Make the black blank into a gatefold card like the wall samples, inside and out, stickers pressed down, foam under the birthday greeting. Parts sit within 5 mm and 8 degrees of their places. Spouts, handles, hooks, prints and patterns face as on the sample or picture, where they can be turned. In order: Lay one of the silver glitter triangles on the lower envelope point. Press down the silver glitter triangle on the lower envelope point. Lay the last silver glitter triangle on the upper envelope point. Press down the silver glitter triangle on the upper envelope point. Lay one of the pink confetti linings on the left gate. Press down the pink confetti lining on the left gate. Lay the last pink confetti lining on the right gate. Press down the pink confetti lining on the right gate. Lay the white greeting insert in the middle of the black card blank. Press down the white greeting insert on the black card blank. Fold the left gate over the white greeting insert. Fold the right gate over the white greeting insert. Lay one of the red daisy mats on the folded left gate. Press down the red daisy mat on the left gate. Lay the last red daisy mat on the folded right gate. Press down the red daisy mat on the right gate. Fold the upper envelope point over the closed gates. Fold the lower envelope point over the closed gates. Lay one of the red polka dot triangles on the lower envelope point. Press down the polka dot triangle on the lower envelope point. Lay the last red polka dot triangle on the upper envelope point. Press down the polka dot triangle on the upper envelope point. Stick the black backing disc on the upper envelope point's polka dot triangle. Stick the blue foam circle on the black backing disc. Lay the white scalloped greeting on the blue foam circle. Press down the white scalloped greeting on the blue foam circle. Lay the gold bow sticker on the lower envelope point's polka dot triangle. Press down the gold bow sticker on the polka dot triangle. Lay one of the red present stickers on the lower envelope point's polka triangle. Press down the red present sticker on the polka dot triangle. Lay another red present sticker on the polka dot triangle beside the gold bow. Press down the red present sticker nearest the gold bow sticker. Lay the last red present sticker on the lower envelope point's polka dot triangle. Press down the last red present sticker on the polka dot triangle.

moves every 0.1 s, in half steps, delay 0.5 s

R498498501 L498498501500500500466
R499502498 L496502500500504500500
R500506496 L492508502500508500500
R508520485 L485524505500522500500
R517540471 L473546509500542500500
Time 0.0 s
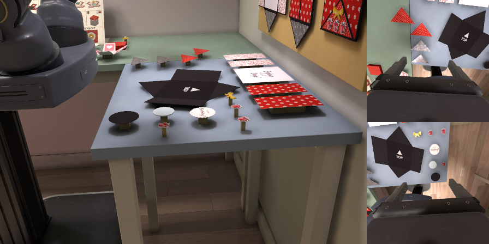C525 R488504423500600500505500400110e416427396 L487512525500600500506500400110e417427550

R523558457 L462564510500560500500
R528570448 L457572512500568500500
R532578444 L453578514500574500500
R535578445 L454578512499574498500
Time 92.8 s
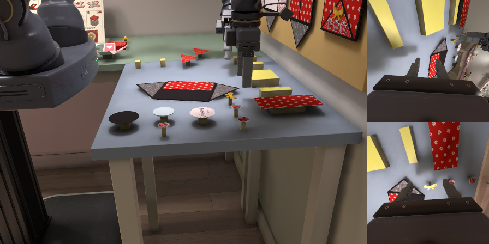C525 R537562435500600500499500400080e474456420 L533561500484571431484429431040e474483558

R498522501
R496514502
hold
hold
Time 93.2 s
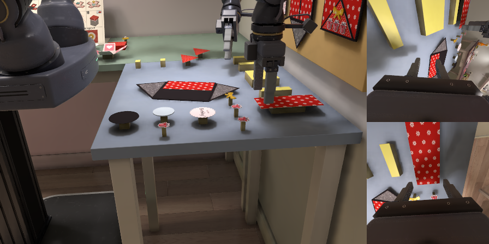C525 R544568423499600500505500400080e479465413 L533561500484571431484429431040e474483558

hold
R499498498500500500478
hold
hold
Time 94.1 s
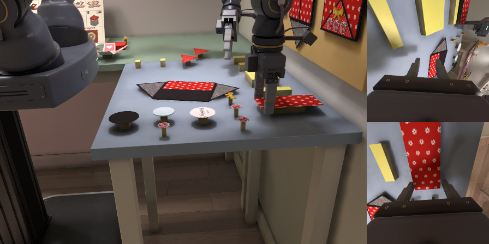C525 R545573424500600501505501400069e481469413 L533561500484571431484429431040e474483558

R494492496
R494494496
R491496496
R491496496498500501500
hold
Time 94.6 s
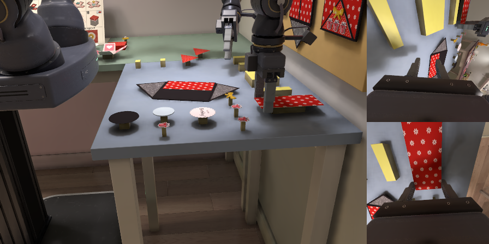C525 R545573424500600501506501400067e481469413 L533561500484571431484429431040e474483558

hold
R489498496
R489496496
hold
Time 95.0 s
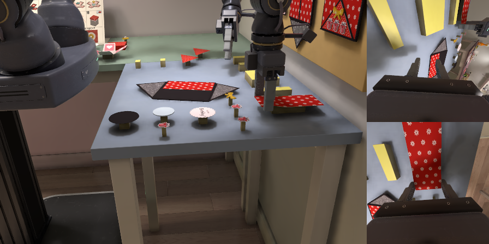C525 R545572424501600501506501400067e480467413 L533561500484571431484429431040e474483558

R487494496
R487492496
R489490496
R497488499
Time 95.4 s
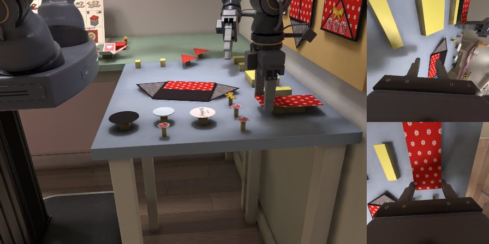C525 R545571424501600501506501400067e480467413 L533561500484571431484429431040e474482558

R500484500
R501468502
R499440503
R486424512500502500500
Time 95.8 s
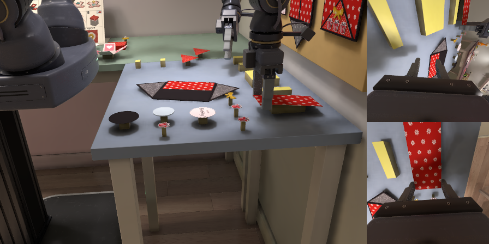C525 R543570423500600500505500400067e480466413 L533560500484571431484429431040e474482558

R458426528500508500500
R432446543500510500500
R414474552500512500500
R408494557500514500500
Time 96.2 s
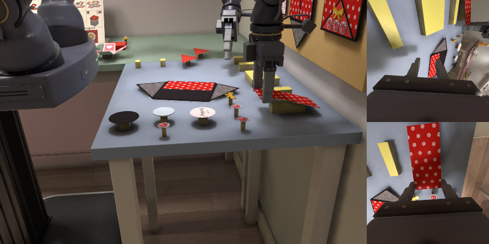C525 R544565423500600500505500400067e479464413 L533561500484571431484429431040e474483558

R402498560501514502500
R404500559501514502500
R404500559500514500500e463468521
R403498557500514500500
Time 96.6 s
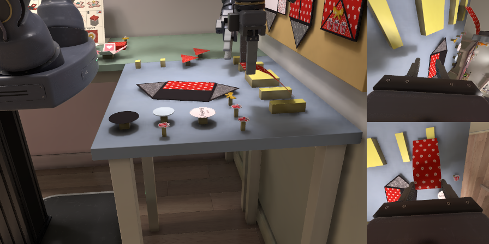C525 R533551430501600500500500400067e470451415 L533560500484571431484429431040e474483558

R402498560500514500500
R412506553500512500500
R428520543501510502500
R453526528501506502500
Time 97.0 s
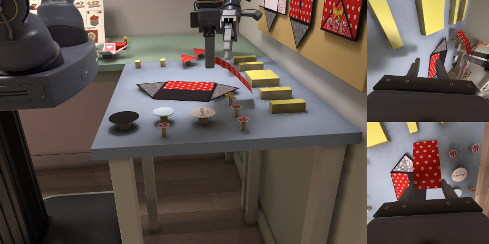C525 R513551444500600500489500401067e460441420 L533561500484571431484429431040e474483558

R481520512
R495512503
hold
R499500498
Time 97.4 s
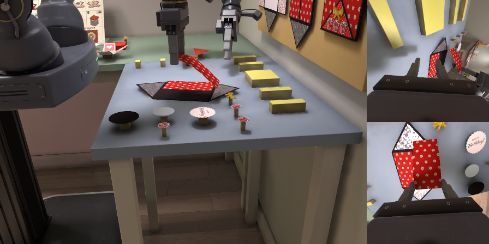C525 R493553456501600499479500402067e451435426 L533561500484571431484429431040e475483558

hold
hold
R499504498
R497510499
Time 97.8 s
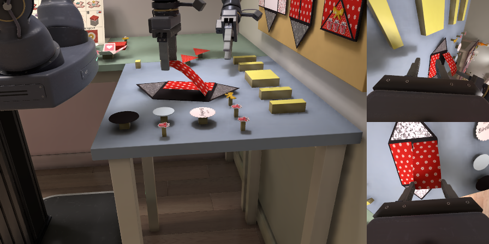C525 R489557459500600500477500403067e452435430 L533561500484571431484429431040e475483558

R491526500
R485540501
R481544503
R479542504
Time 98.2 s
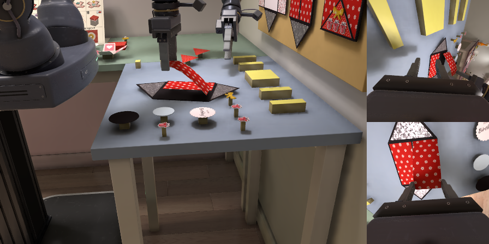C525 R489557459500600500477500403067e452435430 L533561500484571431484429431040e474483558

R481538503
R485536501
R489532501
R491526500
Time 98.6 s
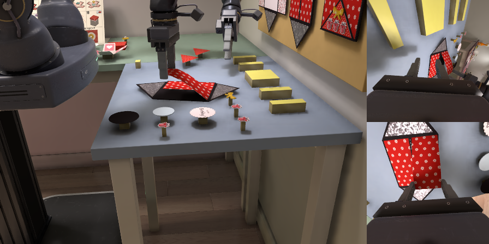C525 R487564459500600500477500403067e455438433 L533561500484571431484429431040e474483558

R494518501
R496510500500502500510
R497504499500502500509
hold
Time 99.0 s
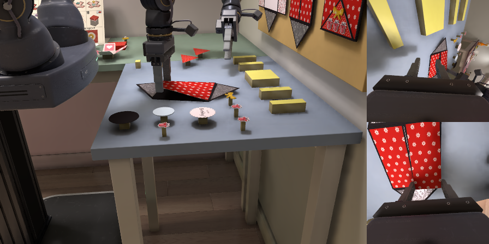C525 R484572460500600500478500403067e459442438 L533561500484571431484429431040e474483558

hold
hold
hold
hold
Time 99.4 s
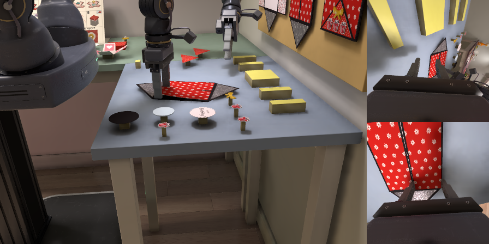C525 R483576460500600500477500403067e461444441 L533561500484571431484429431040e474483558

hold
R499494498
R504490498502500499460
R521492494502500499460
R544496489500500500460
R554498487
R556500488500500500460
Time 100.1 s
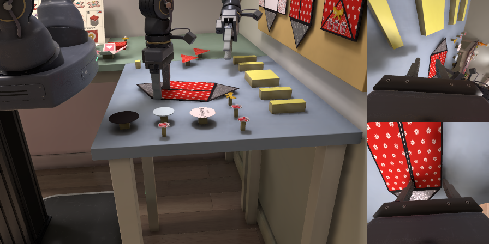C525 R483576460500600500477500403076e461445441 L533561500484571431484429431040e474483558

R552500488500500500461
R554498487
R554498487
R550500488
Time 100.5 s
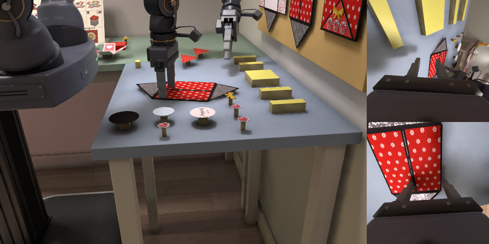C525 R488575459500600500477500403069e463445438 L533561500484571431484429431040e474483558

R530508494
R508514498
R499510498501500497500
R499504498
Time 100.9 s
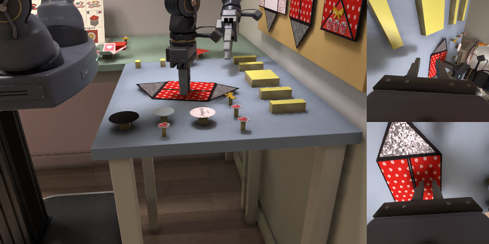C525 R501575456499600500477500403016e467449434 L533561500484571431484429431040e474483558

R499496498
R495488498
R477488503
R460494509
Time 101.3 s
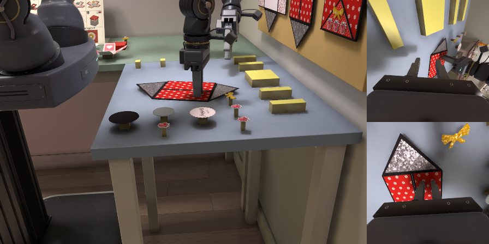C525 R508576455499600500477500403016e471452432 L533561500484571431484429431040e474483558

R450498512
R455500509
R471508505
R489514501
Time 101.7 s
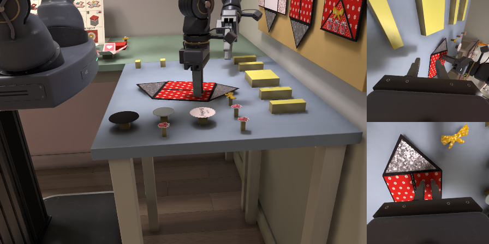C525 R508576455500600500477500403016e470451432 L533561500484571431484429431040e475483558

R497510499
R499504498
R499496498
R496488500
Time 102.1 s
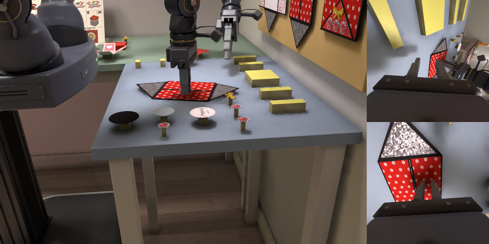C525 R499575457501600500477500403016e466448435 L533560500484571431484429431040e474483558

R479488504
R461494506
R451498509
R455500509
R471508505
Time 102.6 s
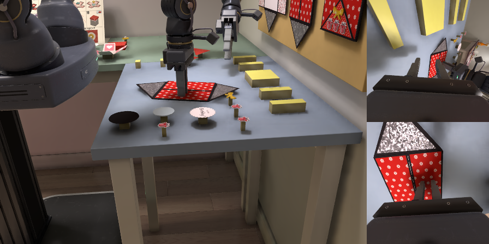C525 R497576457500600500477500403016e467448436 L533561500484571431484429431040e475483558

R489514501
R497512499
hold
hold
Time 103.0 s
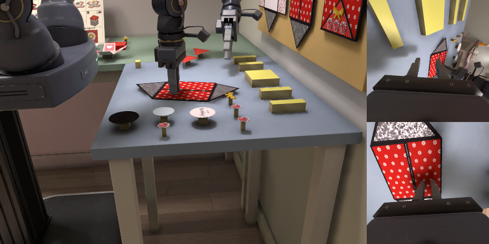C525 R490575459501600500477500403016e463445438 L533561500484571431484429431040e474483558

L499498494
L501500484
L503500461
L506502437
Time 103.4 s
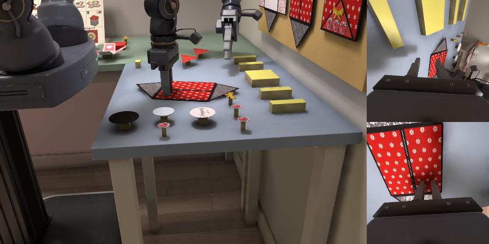C525 R487576460500600500477500403016e463445440 L533560500484571431484429431040e475483558

L509502415
L509504402
L511502396500502500500
L510506399
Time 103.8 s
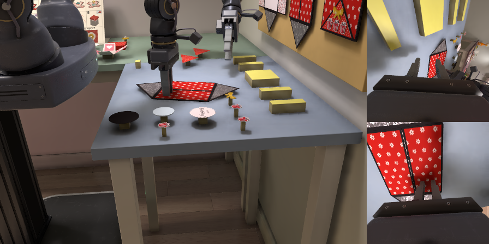C525 R487576460500600500477500403016e463445440 L533561498484571431484429431040e475483557

L507518416
L505530442
L500526469
L499516489
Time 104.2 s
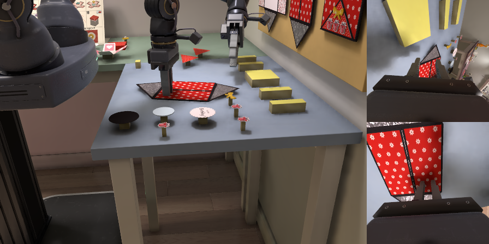C525 R487576460500600500477500403016e463445440 L535562478484571431484429431040e479485548

hold
hold
hold
L497504499
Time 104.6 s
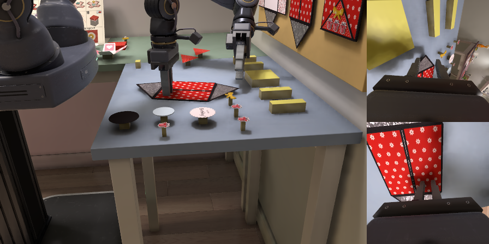C525 R487576460500600500477500403016e463445440 L536567462483571431484429431040e483490535

L496510497
L496514493
L496516488
L494508479
L490496471
